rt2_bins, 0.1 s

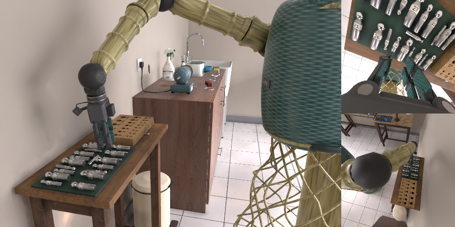R 773 21 119, -10 -9 -99, -13 -99 10, 32. Camera 631 941 510, -9 -95 -31, -100 9 0

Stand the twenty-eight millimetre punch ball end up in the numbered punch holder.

0 136 121 119 127 127 121 182
